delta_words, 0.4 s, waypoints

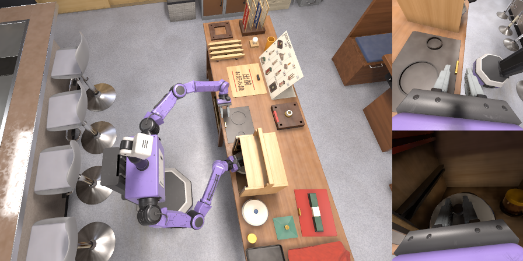R 267 1512 452, 89 34 31, 34 -2 -94, 26. L 149 1516 787, 9 65 -76, -99 0 -12, 36. Base. Camera 1602, -4 91 41, 100 4 0

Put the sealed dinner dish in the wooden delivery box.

R right 65 away 4 ccw 1 close 12 L left 1 tipaway 0 B500500500
